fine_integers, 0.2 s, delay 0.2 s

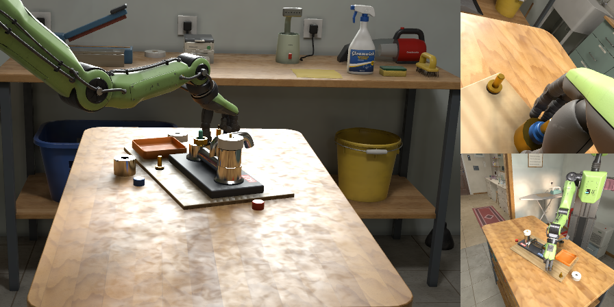R 714 -149 32, -1 -1 -100, 100 3 -1, 41, tips 16 19 124, 24 75 125, 6 75 125, -10 42 56. Base. Camera -503 -1512 547, 65 70 -28, 74 -67 4
71388,-14902,3181,21802,22536,-210,4073,1559,1942,12401,2378,7507,12526,577,7524,12522,-993,4196,5637,0,0,0

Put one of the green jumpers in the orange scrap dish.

71402,-14940,5397,21803,22541,-209,4490,1508,1909,12398,2383,7583,12525,622,7599,12524,-989,4004,6580,-7,0,-1
